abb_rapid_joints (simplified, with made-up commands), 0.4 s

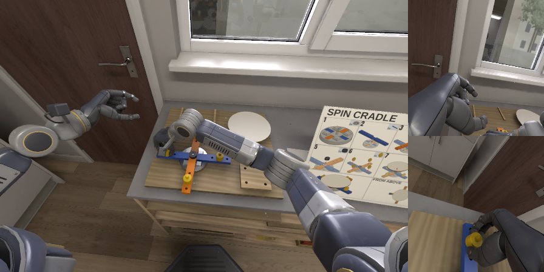R joints 0 58 -67 76 49 -64 6, 484 152 66, 1 1 -100, 50 87 1, 21, tips 15 29 124, 24 65 125, 5 65 125, -10 43 56, -22 41 51. L joints 90 75 -88 115 99 -21 30, 500 218 280, 36 -77 -53, -91 -19 -36, 27, tips 15 -18 124, 15 -76 126, 6 -44 74, -10 -40 66, -22 -40 59. Torso joints 608. Base. Head 0 50. Camera 108 1 606, 65 0 -76, 0 -100 0
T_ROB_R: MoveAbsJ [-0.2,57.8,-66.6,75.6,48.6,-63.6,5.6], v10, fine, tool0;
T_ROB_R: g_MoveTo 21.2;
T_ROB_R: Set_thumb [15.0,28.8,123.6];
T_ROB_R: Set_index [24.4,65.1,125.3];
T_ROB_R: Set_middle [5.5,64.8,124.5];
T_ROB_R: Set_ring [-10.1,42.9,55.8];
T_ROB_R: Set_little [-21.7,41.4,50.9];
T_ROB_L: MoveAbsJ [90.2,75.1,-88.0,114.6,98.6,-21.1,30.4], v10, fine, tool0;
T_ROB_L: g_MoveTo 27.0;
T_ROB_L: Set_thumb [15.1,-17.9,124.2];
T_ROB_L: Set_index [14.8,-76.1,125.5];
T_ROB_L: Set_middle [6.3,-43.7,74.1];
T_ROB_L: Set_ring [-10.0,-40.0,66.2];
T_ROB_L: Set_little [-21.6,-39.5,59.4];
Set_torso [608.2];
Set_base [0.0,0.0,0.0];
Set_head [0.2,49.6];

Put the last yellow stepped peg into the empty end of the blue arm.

T_ROB_R: MoveAbsJ [-0.2,58.0,-66.5,75.8,48.9,-64.7,5.7], v10, fine, tool0;
T_ROB_R: g_MoveTo 6.7;
T_ROB_R: Set_thumb [18.0,55.4,113.8];
T_ROB_R: Set_index [21.9,51.6,121.1];
T_ROB_R: Set_middle [5.7,53.7,119.5];
T_ROB_R: Set_ring [-10.6,42.5,56.2];
T_ROB_R: Set_little [-21.1,40.9,51.2];
T_ROB_L: MoveAbsJ [90.2,75.3,-87.8,114.6,98.6,-21.2,30.5], v10, fine, tool0;
T_ROB_L: g_MoveTo 27.2;
T_ROB_L: Set_thumb [15.2,-18.1,124.2];
T_ROB_L: Set_index [15.1,-76.8,125.5];
T_ROB_L: Set_middle [6.3,-43.9,73.6];
T_ROB_L: Set_ring [-10.0,-39.9,66.2];
T_ROB_L: Set_little [-21.2,-39.6,59.1];
